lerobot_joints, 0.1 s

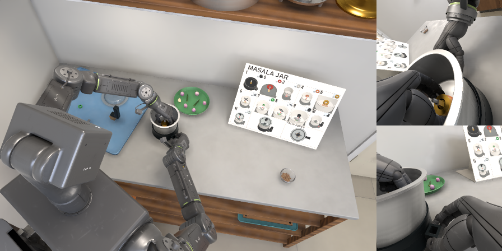R joints 29 5 -64 75 -11 -40 109, 524 131 24, 18 68 -71, 97 -25 0, 16, tips 13 24 104, 20 52 106, 6 52 106, -8 36 47, -18 35 43. L joints 72 46 -104 77 116 -35 -56, 543 209 53, -1 3 -100, -39 92 3, 31, tips 13 -18 104, 20 -63 106, 4 -61 105, -9 -36 47, -18 -35 43. Torso joints 796. Base. Camera 43 -269 1082, 45 31 -83, 62 -78 5
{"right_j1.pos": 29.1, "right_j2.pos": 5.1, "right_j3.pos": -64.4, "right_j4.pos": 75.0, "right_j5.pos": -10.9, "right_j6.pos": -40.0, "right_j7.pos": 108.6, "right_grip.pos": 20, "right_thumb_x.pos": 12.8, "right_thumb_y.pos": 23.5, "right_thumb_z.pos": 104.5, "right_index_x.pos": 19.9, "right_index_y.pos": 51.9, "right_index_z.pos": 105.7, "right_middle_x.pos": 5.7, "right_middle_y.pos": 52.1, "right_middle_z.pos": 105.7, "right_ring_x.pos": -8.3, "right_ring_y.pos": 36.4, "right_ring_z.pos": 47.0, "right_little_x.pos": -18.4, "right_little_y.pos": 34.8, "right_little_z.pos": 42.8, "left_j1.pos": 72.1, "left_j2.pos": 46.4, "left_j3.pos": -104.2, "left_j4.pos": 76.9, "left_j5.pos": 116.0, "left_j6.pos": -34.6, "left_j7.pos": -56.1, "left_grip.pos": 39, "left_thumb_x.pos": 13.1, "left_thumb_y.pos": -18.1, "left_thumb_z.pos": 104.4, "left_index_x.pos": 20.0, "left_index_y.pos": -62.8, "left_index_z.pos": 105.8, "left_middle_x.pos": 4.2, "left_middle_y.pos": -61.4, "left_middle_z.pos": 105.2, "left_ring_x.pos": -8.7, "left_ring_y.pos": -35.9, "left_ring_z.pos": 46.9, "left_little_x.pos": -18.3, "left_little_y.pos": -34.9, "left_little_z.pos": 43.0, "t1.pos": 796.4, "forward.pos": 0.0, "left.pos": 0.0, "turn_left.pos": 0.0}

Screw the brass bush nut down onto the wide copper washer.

{"right_j1.pos": 29.2, "right_j2.pos": 5.1, "right_j3.pos": -64.4, "right_j4.pos": 75.1, "right_j5.pos": -10.8, "right_j6.pos": -40.1, "right_j7.pos": 108.6, "right_grip.pos": 2, "right_thumb_x.pos": 14.9, "right_thumb_y.pos": 42.6, "right_thumb_z.pos": 98.4, "right_index_x.pos": 18.9, "right_index_y.pos": 43.0, "right_index_z.pos": 102.4, "right_middle_x.pos": 4.9, "right_middle_y.pos": 43.8, "right_middle_z.pos": 102.3, "right_ring_x.pos": -8.3, "right_ring_y.pos": 36.6, "right_ring_z.pos": 46.7, "right_little_x.pos": -18.1, "right_little_y.pos": 34.9, "right_little_z.pos": 42.9, "left_j1.pos": 84.6, "left_j2.pos": 46.3, "left_j3.pos": -125.3, "left_j4.pos": 87.3, "left_j5.pos": 93.1, "left_j6.pos": -13.7, "left_j7.pos": -7.9, "left_grip.pos": 40, "left_thumb_x.pos": 13.0, "left_thumb_y.pos": -18.4, "left_thumb_z.pos": 104.4, "left_index_x.pos": 19.8, "left_index_y.pos": -62.4, "left_index_z.pos": 105.7, "left_middle_x.pos": 4.2, "left_middle_y.pos": -61.3, "left_middle_z.pos": 105.2, "left_ring_x.pos": -8.8, "left_ring_y.pos": -36.0, "left_ring_z.pos": 46.5, "left_little_x.pos": -17.7, "left_little_y.pos": -34.1, "left_little_z.pos": 43.7, "t1.pos": 796.1, "forward.pos": 0.0, "left.pos": 0.0, "turn_left.pos": 0.0}
